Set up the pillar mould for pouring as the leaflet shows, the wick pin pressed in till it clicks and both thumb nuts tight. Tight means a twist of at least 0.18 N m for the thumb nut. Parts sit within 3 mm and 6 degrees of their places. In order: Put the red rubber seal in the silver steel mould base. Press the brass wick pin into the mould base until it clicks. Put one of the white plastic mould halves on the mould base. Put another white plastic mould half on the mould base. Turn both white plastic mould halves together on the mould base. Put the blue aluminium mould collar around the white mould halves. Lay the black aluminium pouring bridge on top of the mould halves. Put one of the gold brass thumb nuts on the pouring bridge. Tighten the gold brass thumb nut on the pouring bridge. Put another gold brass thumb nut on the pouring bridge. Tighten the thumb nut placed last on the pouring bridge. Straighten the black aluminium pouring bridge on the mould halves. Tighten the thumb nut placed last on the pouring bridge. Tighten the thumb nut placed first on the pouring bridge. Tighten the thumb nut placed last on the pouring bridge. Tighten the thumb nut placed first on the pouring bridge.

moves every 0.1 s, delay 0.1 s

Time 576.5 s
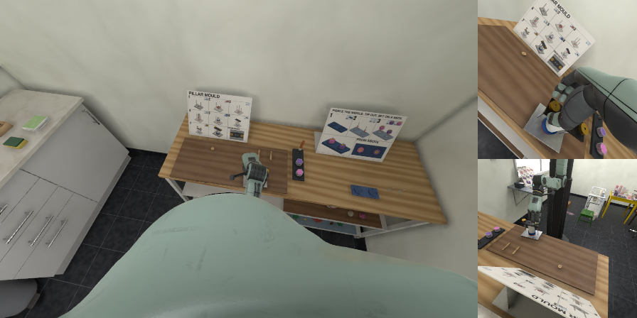C559 R515708361501600505490496599039t520527648i531585650m508585650r486549579e501666246

R501500500500482501500
R500501500499482501500
R501501500499482500500
R501501500500482500500
R501500501500483500500
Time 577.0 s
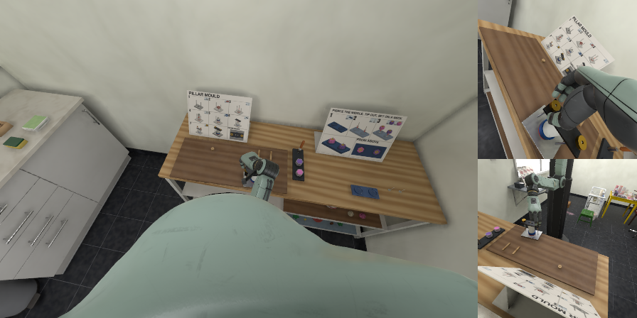C559 R515709361499600504457496590039t520527648i531585650m508585650r486549579e503666252

R500500500499486500500
R500500500499490500500
R500500500500495500500
hold
hold
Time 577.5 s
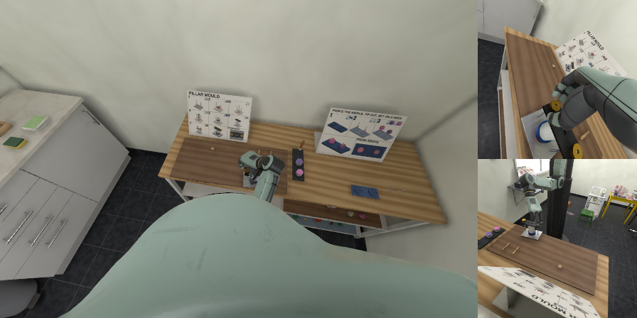C559 R515709361498600504440496580039t520527648i531585650m508585650r486549579e506665258

R500501500
hold
R500501499
hold
hold
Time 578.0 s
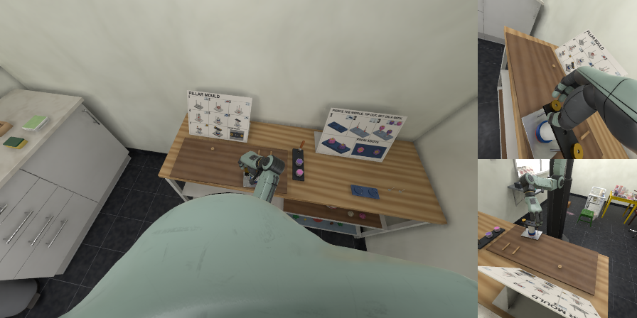C559 R515709361498600504440496580039t520527648i531585650m508585650r486549579e506665258

hold
Rt500503500i500496500m500496500
Rt500506500i500492500m500492500
Rt500509500i500490500m500490500
Rt500511501i500494500m500494500
Rt500508500i500494499m500499499
